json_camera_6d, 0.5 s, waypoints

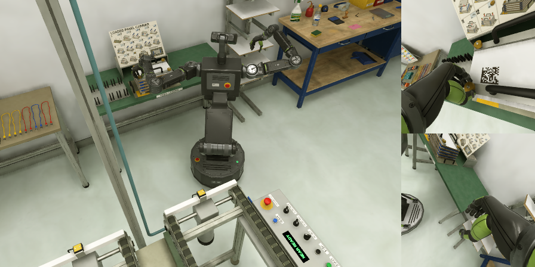R 439 -666 2359, 1 67 74, -87 -36 34, 46, tips 15 16 124, 21 78 125, 4 78 125, -13 78 122, -28 80 109. L -486 -461 2391, 1 68 73, 86 36 -35, 19, tips 18 -31 124, 22 -65 125, 4 -66 125, -13 -61 121, -28 -63 109. Base. Camera 2442, -1 -68 -73
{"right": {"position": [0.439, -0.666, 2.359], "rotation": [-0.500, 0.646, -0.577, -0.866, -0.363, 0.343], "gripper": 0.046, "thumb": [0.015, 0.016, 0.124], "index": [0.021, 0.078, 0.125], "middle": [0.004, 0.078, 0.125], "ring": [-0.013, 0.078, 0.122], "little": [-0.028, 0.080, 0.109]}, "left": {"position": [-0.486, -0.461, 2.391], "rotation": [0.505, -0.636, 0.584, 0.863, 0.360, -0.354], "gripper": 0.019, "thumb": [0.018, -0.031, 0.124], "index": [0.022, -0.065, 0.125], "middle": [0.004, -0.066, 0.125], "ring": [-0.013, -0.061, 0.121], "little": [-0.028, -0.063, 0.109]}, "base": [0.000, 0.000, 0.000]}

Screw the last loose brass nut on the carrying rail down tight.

{"right": {"position": [0.438, -0.667, 2.358], "rotation": [-0.499, 0.645, -0.579, -0.866, -0.362, 0.344], "gripper": 0.047, "thumb": [0.014, 0.016, 0.125], "index": [0.021, 0.077, 0.125], "middle": [0.004, 0.078, 0.125], "ring": [-0.013, 0.078, 0.121], "little": [-0.028, 0.080, 0.109]}, "left": {"position": [-0.486, -0.461, 2.390], "rotation": [0.807, -0.444, 0.390, 0.591, 0.585, -0.556], "gripper": 0.005, "thumb": [0.020, -0.070, 0.103], "index": [0.020, -0.044, 0.117], "middle": [0.005, -0.052, 0.119], "ring": [-0.013, -0.061, 0.121], "little": [-0.027, -0.063, 0.109]}, "base": [0.000, 0.000, 0.000]}
